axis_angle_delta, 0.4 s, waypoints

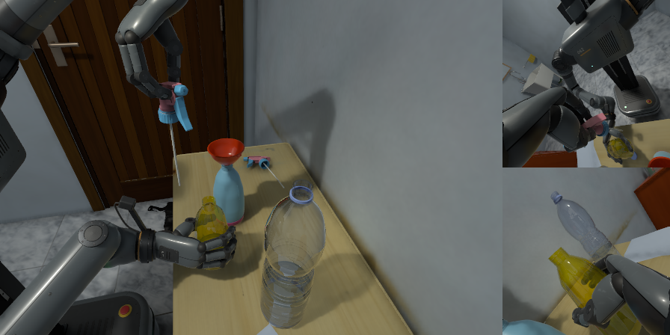R 519 -69 850, 82 54 -20, 55 -83 -1, 46, tips 17 12 123, 26 72 124, 6 77 124, -16 85 120. L 453 -28 1152, 17 -5 -98, 89 43 13, 10, tips 18 -32 123, 25 -60 124, 6 -58 124, -13 -56 121. Camera 490 -455 1302, 19 78 -60, 97 -23 1

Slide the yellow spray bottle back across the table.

right position: 7.5 0.3 -0.2; rotation: 0.08 -0.09 -0.99 4.7; gripper: 3.1; thumb: 0.2 1.4 -0.1; index: 0.1 -0.7 -0.1; middle: 0.0 -0.9 -0.3; ring: -0.2 -0.1 0.0
left position: -0.8 10.4 -5.9; rotation: 0.21 -0.21 -0.95 24.9; gripper: 0.0; thumb: 0.0 -1.3 -0.4; index: -0.1 0.9 -0.3; middle: 0.0 0.6 -0.3; ring: 0.0 0.2 -0.1
